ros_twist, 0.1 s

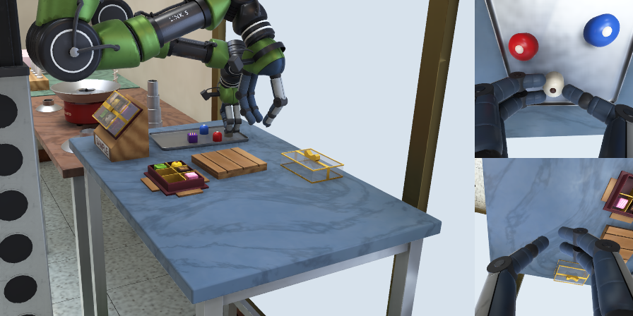R 342 -270 202, 0 0 -100, -34 94 0, 12, tips 0 -15 145, 12 14 147, -12 14 147. L 522 203 17, -1 -4 -100, 21 98 -4, 18, tips 0 18 129, 12 -18 131, -12 -16 131. Base. Camera -205 -1165 490, 46 82 -34, 88 -48 2

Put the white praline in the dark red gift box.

right_twist: {linear: {x: 0.000, y: 0.000, z: 0.000}, angular: {x: 0.00, y: 0.00, z: 0.00}}
right_gripper: {position: 0.012}
right_thumb: {thumb_x: 0.000, thumb_y: 0.000, thumb_z: 0.000}
right_index: {index_x: 0.000, index_y: 0.000, index_z: 0.000}
right_middle: {middle_x: 0.000, middle_y: 0.000, middle_z: 0.000}
left_twist: {linear: {x: 0.001, y: 0.006, z: 0.035}, angular: {x: 0.00, y: 0.00, z: 0.00}}
left_gripper: {position: 0.016}
left_thumb: {thumb_x: 0.000, thumb_y: 0.000, thumb_z: 0.000}
left_index: {index_x: 0.000, index_y: 0.000, index_z: 0.000}
left_middle: {middle_x: 0.000, middle_y: 0.000, middle_z: 0.000}
cmd_vel: {linear: {x: 0.000, y: 0.000}, angular: {z: 0.00}}
